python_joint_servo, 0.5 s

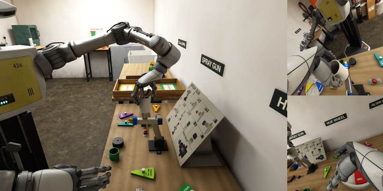R joints 37 52 -41 99 -87 28 -149, 616 -61 199, -8 84 -53, 97 18 13, 104, tips 9 -10 133, 25 112 135, 6 113 135, -11 113 131. L joints 98 67 -95 83 145 -88 -99, 604 307 272, 0 1 -100, 62 78 1, 60, tips 12 -13 134, 26 -89 135, 7 -89 135, -11 -43 71. Torso joints 707. Base. Camera 938 -295 596, -45 80 -40, 87 49 -1
right.servo_j([0.653, 0.903, -0.717, 1.720, -1.519, 0.480, -2.608])
right.gripper.move(0.104)
right.move_thumb(0.009, -0.010, 0.133)
right.move_index(0.025, 0.112, 0.135)
right.move_middle(0.006, 0.113, 0.135)
right.move_ring(-0.011, 0.113, 0.131)
left.servo_j([1.708, 1.170, -1.656, 1.450, 2.536, -1.531, -1.733])
left.gripper.move(0.060)
left.move_thumb(0.012, -0.013, 0.134)
left.move_index(0.026, -0.089, 0.135)
left.move_middle(0.007, -0.089, 0.135)
left.move_ring(-0.011, -0.043, 0.071)
torso.move(0.707)
base.move(0.000, 0.000, 0.000)

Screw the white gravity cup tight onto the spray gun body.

right.servo_j([0.652, 0.900, -0.717, 1.716, -1.516, 0.480, -2.614])
right.move_middle(0.007, 0.113, 0.135)
left.servo_j([1.945, 1.443, -1.994, 1.915, 2.321, -0.686, -0.669])
left.gripper.move(0.061)
left.move_thumb(0.012, -0.012, 0.134)
left.move_ring(-0.011, -0.044, 0.071)
torso.move(0.708)
